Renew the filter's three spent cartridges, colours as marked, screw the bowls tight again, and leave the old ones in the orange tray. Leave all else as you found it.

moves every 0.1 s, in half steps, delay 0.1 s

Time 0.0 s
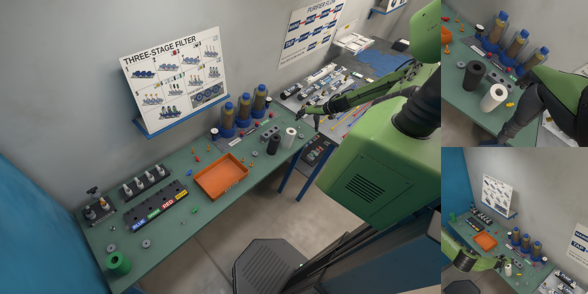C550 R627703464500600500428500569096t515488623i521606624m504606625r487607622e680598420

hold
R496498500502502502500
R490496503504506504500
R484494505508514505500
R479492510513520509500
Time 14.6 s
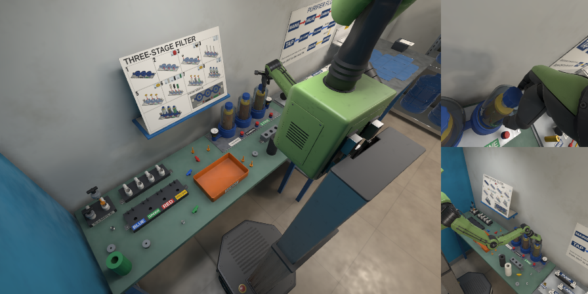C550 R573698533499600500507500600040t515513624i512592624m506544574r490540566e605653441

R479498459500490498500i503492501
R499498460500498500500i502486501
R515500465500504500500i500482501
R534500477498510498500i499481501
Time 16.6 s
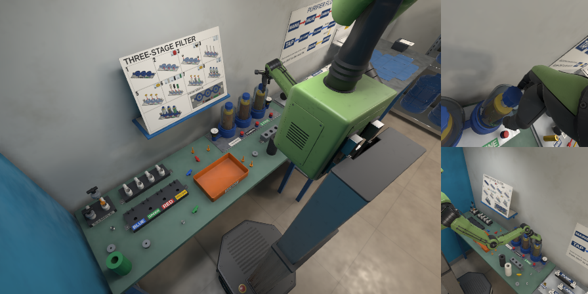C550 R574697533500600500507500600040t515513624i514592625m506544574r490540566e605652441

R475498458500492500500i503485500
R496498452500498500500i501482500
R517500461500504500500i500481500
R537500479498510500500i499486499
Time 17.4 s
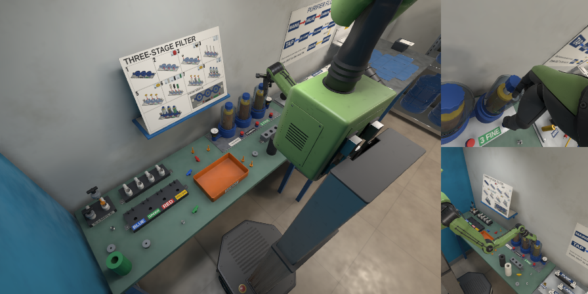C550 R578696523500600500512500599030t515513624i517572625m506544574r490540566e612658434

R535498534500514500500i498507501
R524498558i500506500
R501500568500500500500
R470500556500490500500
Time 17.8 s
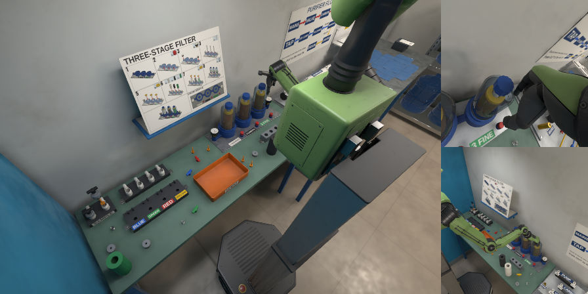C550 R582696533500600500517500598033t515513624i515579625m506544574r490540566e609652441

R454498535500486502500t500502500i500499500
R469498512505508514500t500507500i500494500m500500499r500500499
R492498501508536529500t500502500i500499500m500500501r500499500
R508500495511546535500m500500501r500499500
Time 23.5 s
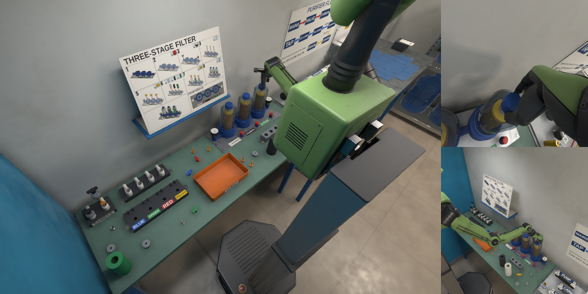C550 R576696538500600500509500600022t516522624i515573625m506543572r490540563e603649445

R498496500m500500497r500500497
R498492500m500500497
R498490500m500500497r500501497
R500490500
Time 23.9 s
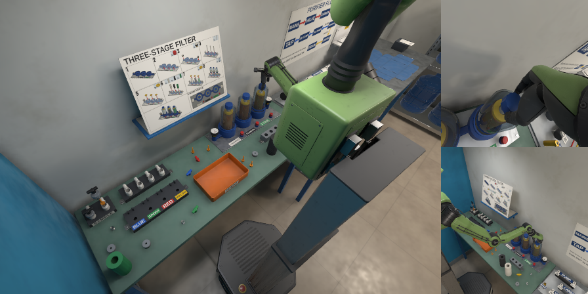C550 R576696538500600500509500600021t515522624i516573625m506543568r490540560e603649445

R500492498m500500497r500501497
hold
R498496500
R498496500500502502500m500501498r500501499
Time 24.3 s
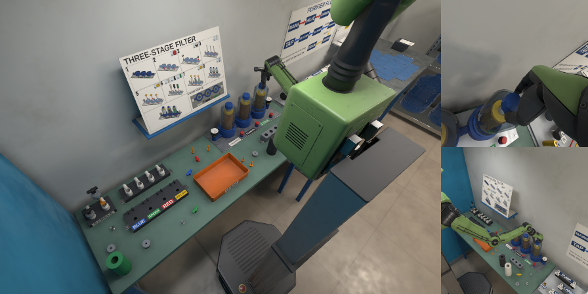C550 R576695537500600500509500600021t515522624i516573625m506543565r490541557e603649445

hold
R500498498500500500500
hold
hold
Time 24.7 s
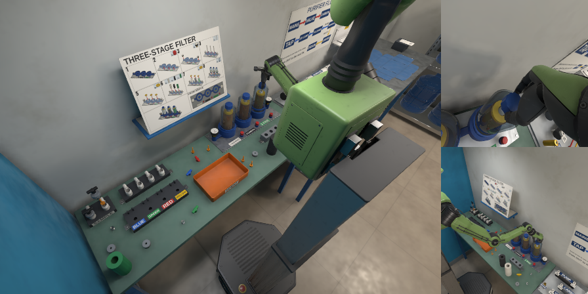C550 R576695538500600500510500600022t515522624i516573625m506544563r490542556e603649445

R500492500
R500482500500502500500
R500464500
R498446498500504500500
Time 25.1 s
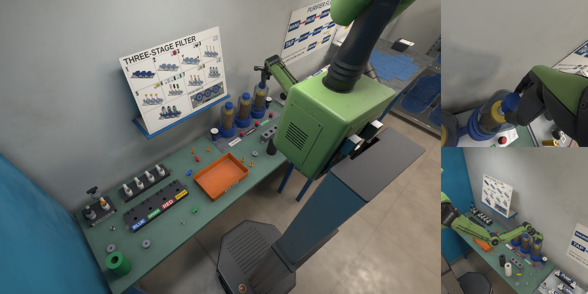C550 R576692538500600500511500599022t515522624i516573625m506544563r490542556e603648445

R498426498500506500500
R498408500500506500500
R500398500500506500500
R502396496500506500500t502517496m500501500r500501500
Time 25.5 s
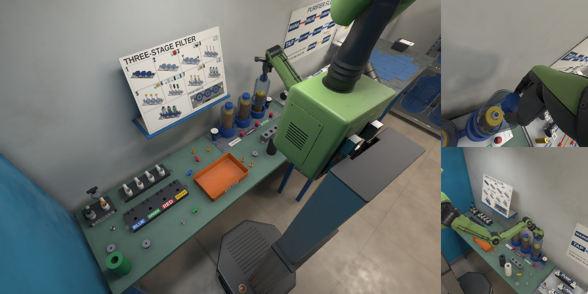C550 R576676538500600500514500599022t515522624i516573625m506544563r490542556e604645449

R505406484500508500500
R508424467500508500500
R516450441498512500500
R520472418498514500500
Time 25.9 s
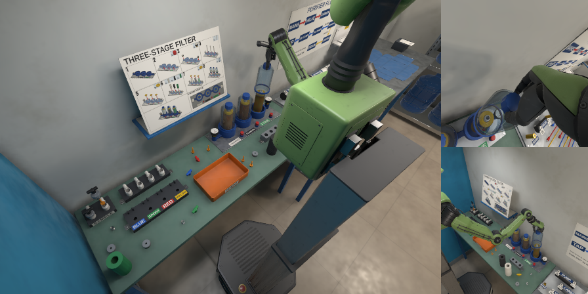C550 R577659533500600501520500598022t516522624i516573625m506545563r490543556e606644450

R519490400500512500500
R512502395500508500500
R501514402498500500500
R486520417498490498500
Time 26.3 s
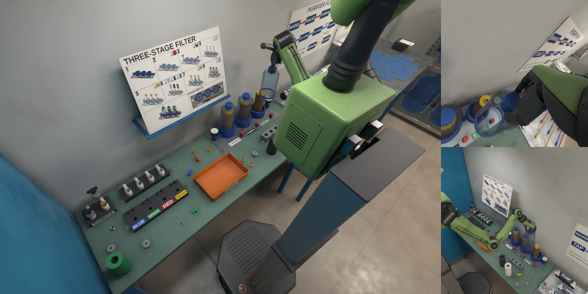C550 R580657513500600501527499596022t516522624i516573625m506545563r490543556e614652441

R475522436498484500500
R468524450498480500500
R467524456498478500500
R465522458498478500500
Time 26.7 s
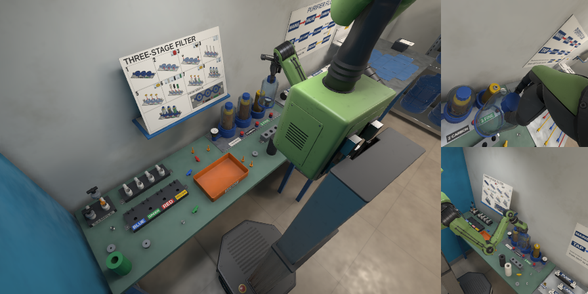C550 R576662500500600500516500599022t516522624i516573625m506545563r490543556e614658433

R465522460500476500500
R463524463500474500500
R461524463500474500500
R463522463500476500500
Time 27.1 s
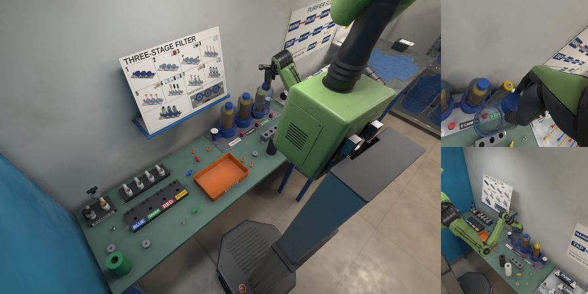C550 R569667492500600500498500600022t516522624i516573625m506545563r490543556e611663425

R470518468500480502500
R476514476500486502500
R487508487498492500500
hold
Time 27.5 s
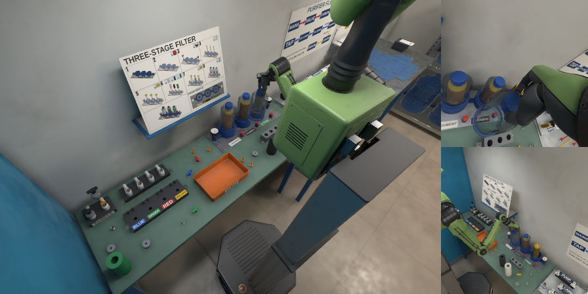C550 R563671486500600500485500599022t516522624i516573625m506545563r490543556e609666420

R498498500
hold
hold
hold
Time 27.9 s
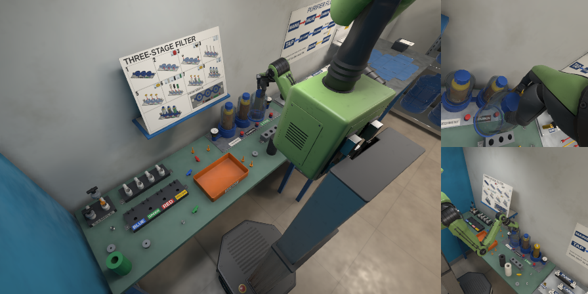C550 R563671486500600499484501599022t516522624i516573625m506545563r490543556e609666420

hold
R500498498
hold
hold
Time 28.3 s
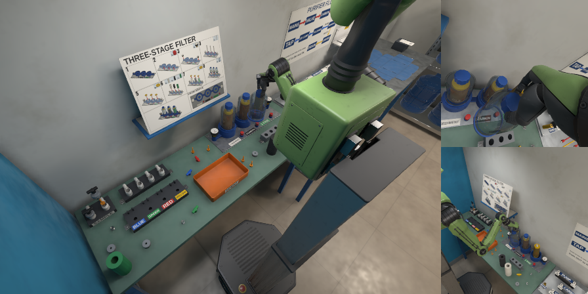C550 R563671486500600499484501599022t516522624i516573625m506545563r490543556e609666420

B496500505
B483500519
R498496496 B467499537
R501492490502498502500 B455498552
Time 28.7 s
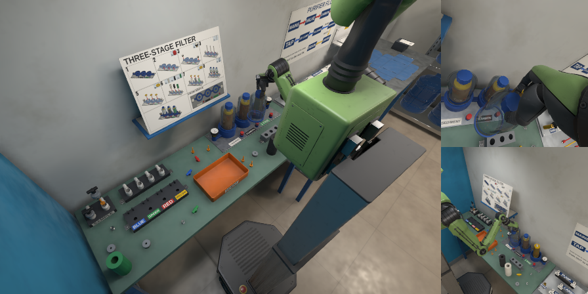C550 R560672483500600499481501598022t516522624i516573625m506545563r490543556e608666416

B452498556
B456498549
R500500504 B469499535
B485500515
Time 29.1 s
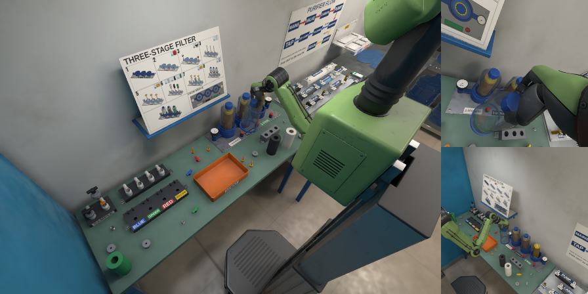C550 R552670461500600501466499594022t516522624i516573625m506545563r490543556e610666405

R495506512 B491500492
B483500470
R502498498500502500500 B470501452
R515490487 B460502440
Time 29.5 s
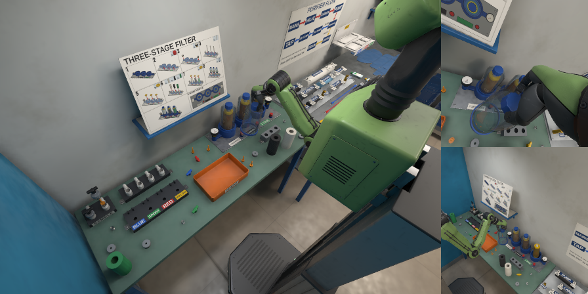C550 R560672461501600499469501595022t516522624i516573625m506545563r490543556e620666399

B457502437
B459502443
B468501454
R486502507 B480500471
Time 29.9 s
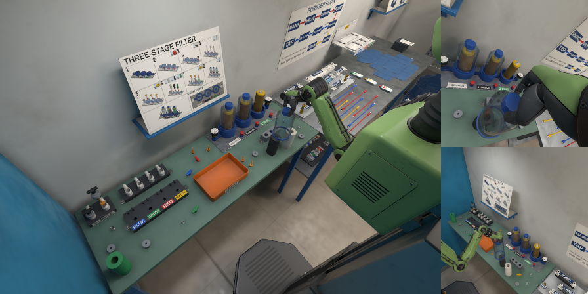C550 R598671449499600500487499599022t516522624i515573625m506545563r490543556e643666381

hold
R492500507
hold
hold
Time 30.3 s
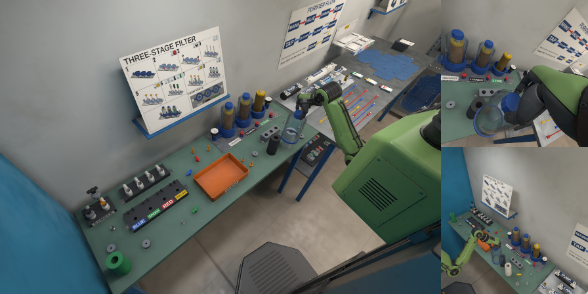C550 R603671448500600500491500600022t516522624i515573625m506545563r490543556e645666379

hold
hold
hold
hold
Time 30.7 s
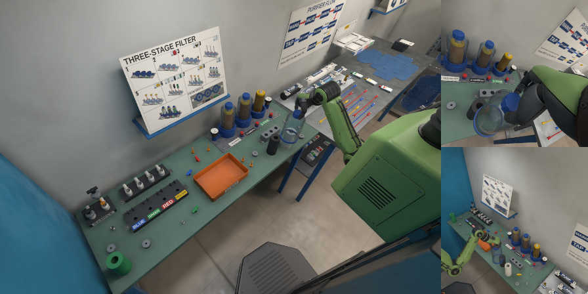C550 R603671448500600500490500600022t516522624i515573625m506545563r490543556e645666379

R489500491500494500500
R478502480500486500500
R465504466500478500500t503517496
R457506459500472500500
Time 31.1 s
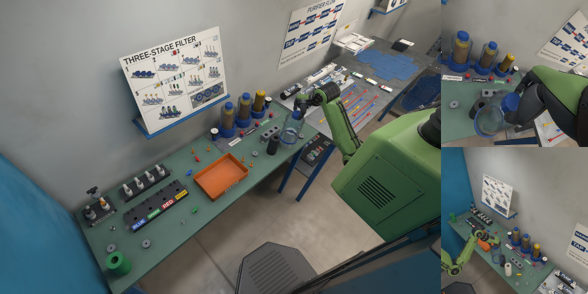C550 R600671445500600500484500599022t516522624i515573625m506545563r490543556e642668376

R455508457500470500500
R455510461500472500500
R449518466500470500500
R441532468500468500500
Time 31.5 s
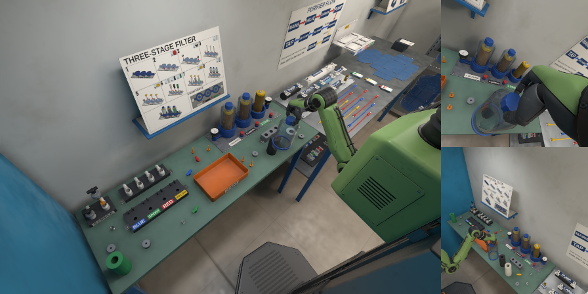C550 R591674437500600500464500593022t518522624i515573625m506545563r490543556e634670368

R436554479498470500500t500517496
R435572489500474502500
R448586498500482502500
R466592503500490502500
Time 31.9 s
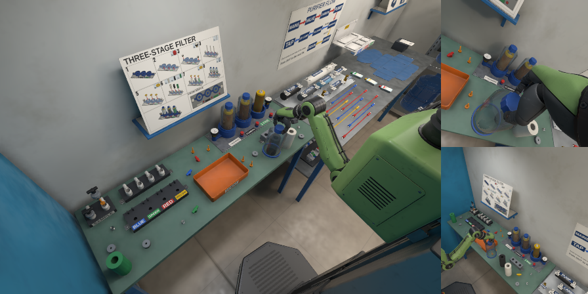C550 R578686434500600500445500584022t517522624i515573625m506545563r490543556e627672359

R482586503
R494572500
R500552500
R500536500
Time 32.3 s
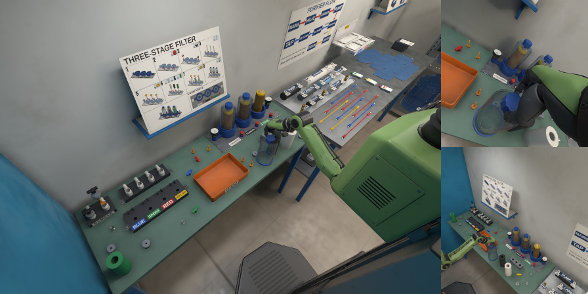C550 R574703434500600500443500582022t517522624i515573625m506545563r490543556e628673355

R500520500
R502512500500500500500
hold
hold
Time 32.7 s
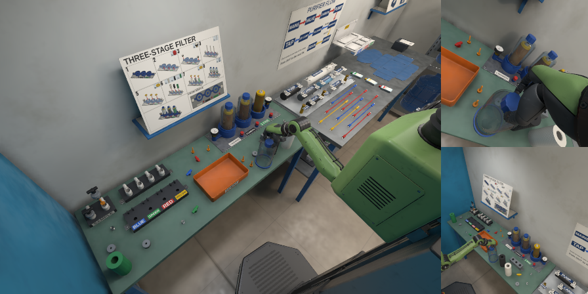C550 R574708434500600500443500582022t517522624i515573625m506545563r490543556e628673355

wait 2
R500502500t500513497i501487497
Rt500504499i500495499
Rt500499500i500501500
Rt500498500i500502500
Rt500497500i500503500
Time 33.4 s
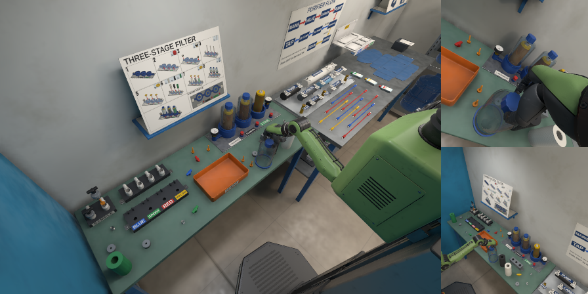C550 R574708434500600500443500582025t517520624i515575625m506545563r490543556e628673355

Rt500496500i500504500
Rt499489500i500510500m500499505r500498504
Rm500498507r500499505
Rt499493500m500498508r500499505
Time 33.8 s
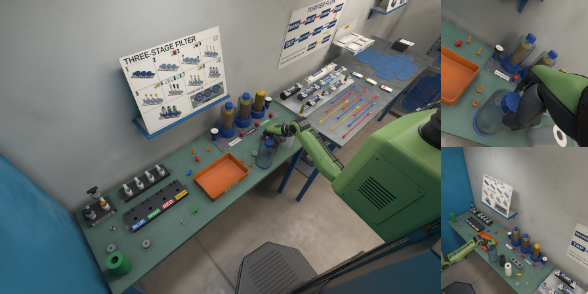C550 R574708434500600500443500582038t516511624i515584625m506544567r490542559e628673355

Rt499497500m500500506r500499505
Rr500499504
Rm500500502r500499504
hold
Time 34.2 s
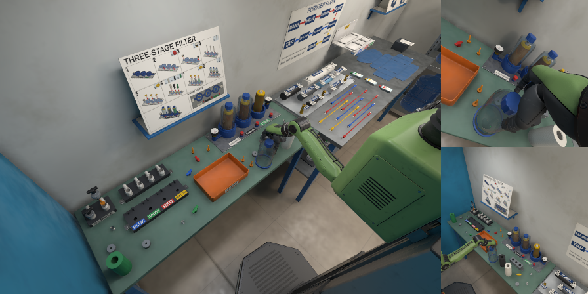C550 R574708434500600500443500582042t515508624i515585625m506543573r490541565e628673355

Rm500500501
R500496500
R500484500
R500468500
R500452500
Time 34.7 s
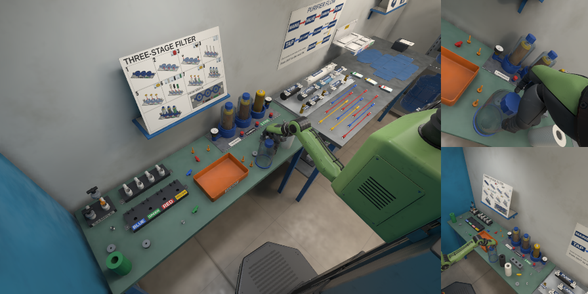C550 R574706434500600500443500582042t515508624i515585625m506544574r490540566e628673355

R500444500
R498450500
R498464500
R500480500
